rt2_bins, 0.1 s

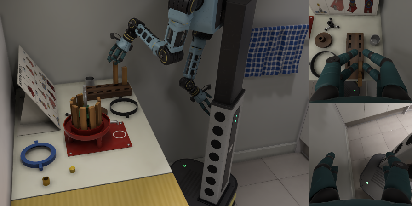R 45 -189 699, -51 -47 -72, -56 82 -13, 112, tips 19 -66 131, 19 66 131, -19 66 131, -19 -66 131. L 496 135 1002, 41 40 -82, 71 -71 1, 9, tips 19 12 131, 19 -13 131, -19 -11 130, -19 11 130. Base. Camera -548 1636 1857, 40 -76 -52, -88 -48 3

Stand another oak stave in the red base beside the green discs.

0 128 128 128 128 128 128 0 128 128 128 128 128 128 128 128 128 128 128 128 123 140 136 128 128 121 235 128 128 128 128 128 128 128 128 128 128 128 128 128 128 128
